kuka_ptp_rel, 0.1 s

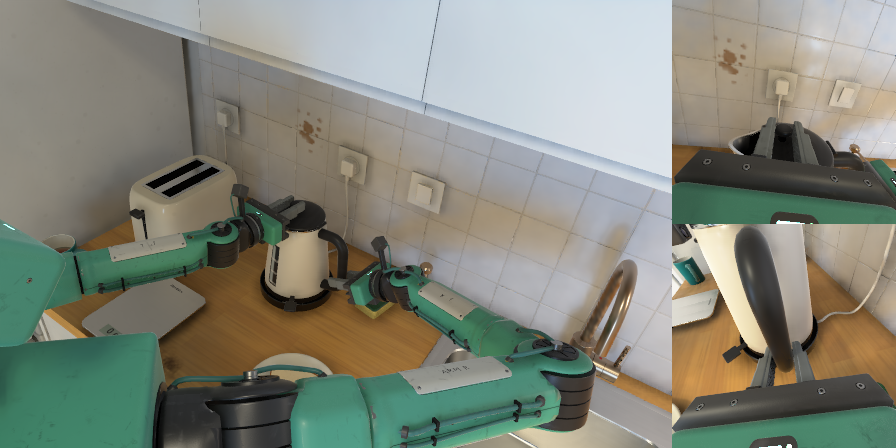R joints 42 82 -64 95 -30 22 -79, 617 -472 998, 70 54 -46, 61 -79 1, 23. L joints 74 -14 -87 58 -23 -22 -84, 705 -378 1150, 64 -77 -1, -77 -64 -1, 23. Torso joints 723. Camera -225 -245 1777, 79 -20 -58, -19 -98 7

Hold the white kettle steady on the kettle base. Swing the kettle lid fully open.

R: PTP_REL {A1 -0.60, A2 0.06, A3 0.30, A4 -0.16, A5 0.81, A6 0.09, A7 -0.95}
R: GRIP(0.0)
L: PTP_REL {A1 0.30, A2 0.18, A3 -0.08, A4 0.14, A5 0.41, A6 0.04, A7 -0.07}
L: GRIP(0.9)
